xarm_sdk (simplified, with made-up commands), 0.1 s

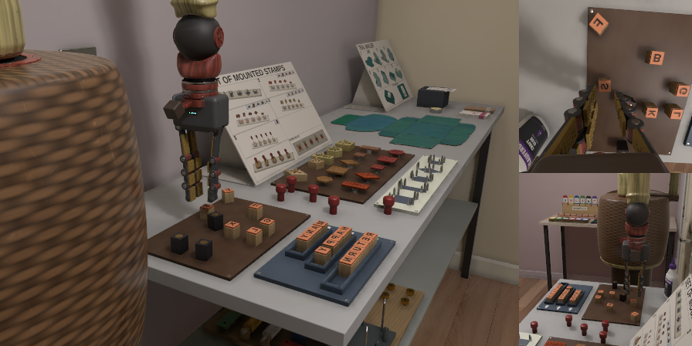R 504 86 64, 0 0 -100, 15 -99 0, 26. Camera -181 -488 395, 79 52 -32, 55 -84 1
arm.set_servo_cartesian([503.8, 86.1, 63.5, 179.7, 0.1, 8.9])
arm.set_gripper_position(169)

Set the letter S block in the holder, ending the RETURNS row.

arm.set_servo_cartesian([503.6, 86.7, 57.0, 179.8, 0.1, 8.9])
